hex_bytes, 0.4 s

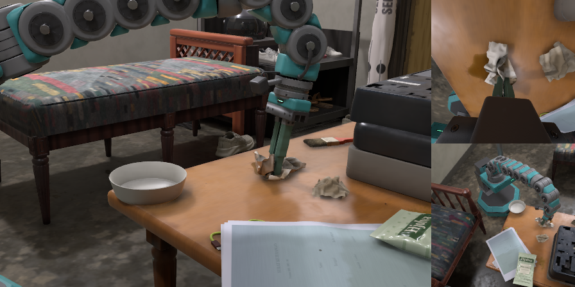R 114 337 904, -18 98 -10, 49 0 -87, 3. Camera 355, 0 31 95, 100 -1 0

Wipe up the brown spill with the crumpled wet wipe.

7E56A68047F77EA805EFB
